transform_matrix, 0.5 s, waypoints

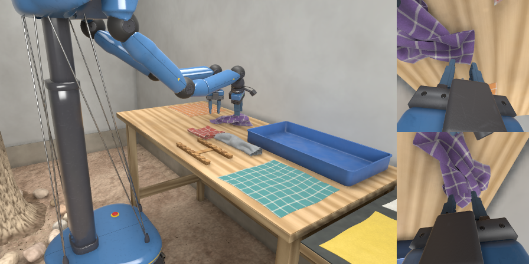R 716 -151 77, 25 18 -95, 79 53 31, 38. L 647 -24 56, 1 0 -100, -88 48 -1, 35. Base. Camera -301 -1316 478, 52 79 -32, 84 -54 1
right matrix: -0.556 0.792 0.254 0.716 0.831 0.526 0.180 -0.151 0.009 0.311 -0.950 0.077; gripper: 0.038
left matrix: -0.484 -0.875 0.012 0.647 -0.875 0.484 -0.001 -0.024 -0.005 -0.011 -1.000 0.056; gripper: 0.035
base: 0.000 0.000 0.000

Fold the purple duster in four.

right matrix: -0.555 0.792 0.254 0.728 0.832 0.525 0.180 -0.140 0.009 0.311 -0.950 0.040
left matrix: -0.483 -0.875 0.013 0.647 -0.875 0.483 -0.001 -0.025 -0.006 -0.012 -1.000 0.020
